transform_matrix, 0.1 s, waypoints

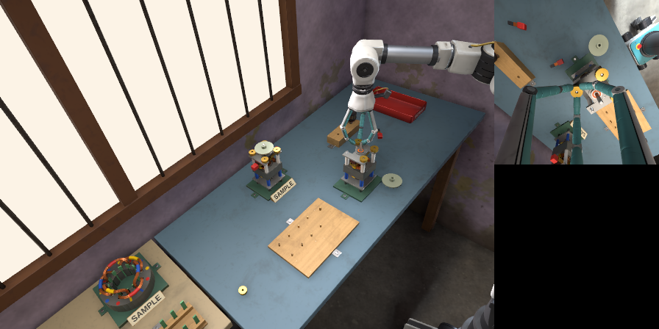R 582 -247 170, -1 0 -100, -39 92 0, 17, tips 0 -14 197, 13 4 198, -15 9 198. Base. Camera 81 602 1004, 59 -43 -68, -69 -71 -15
matrix: -0.919 -0.393 -0.008 0.582 -0.393 0.920 -0.001 -0.247 0.007 0.002 -1.000 0.170; gripper: 0.017; thumb: 0.000 -0.014 0.197; index: 0.013 0.004 0.198; middle: -0.015 0.009 0.198
base: 0.000 0.000 0.000

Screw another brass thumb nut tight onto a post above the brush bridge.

matrix: -0.970 -0.244 -0.009 0.583 -0.244 0.970 0.001 -0.247 0.008 0.003 -1.000 0.170; gripper: 0.020; thumb: 0.000 0.005 0.191; index: -0.021 0.008 0.185; middle: 0.006 -0.022 0.183
